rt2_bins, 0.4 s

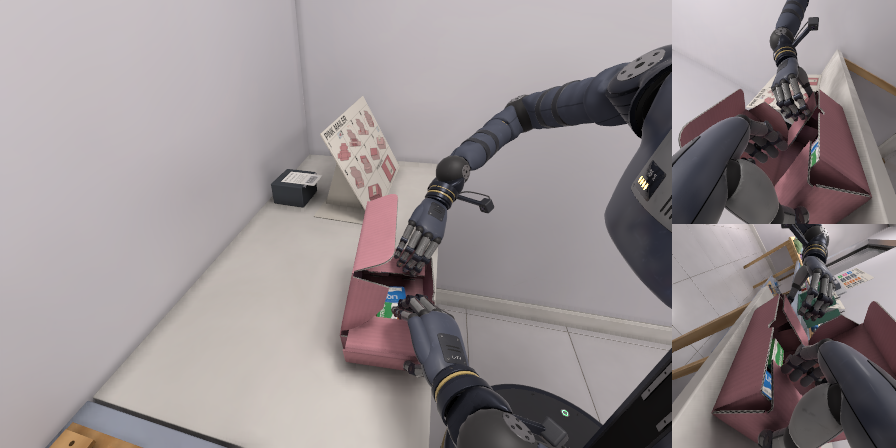R 421 -99 70, 42 26 -87, -6 96 26, 66, tips 15 6 124, 21 89 125, 4 86 125, -13 87 122, -27 89 109. L 402 114 88, 49 -46 -74, -5 84 -54, 66, tips 14 -6 124, 21 -87 125, 4 -86 125, -12 -87 121, -26 -83 111. Base. Camera 413 461 543, 25 -79 -56, -96 -28 -4

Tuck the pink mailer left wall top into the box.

0 128 128 128 127 128 127 86 128 129 128 128 129 128 128 128 129 128 130 128 128 130 128 134 120 114 177 135 128 84 128 128 128 128 128 128 128 128 128 128 128 128 128 128 128 128 128 128
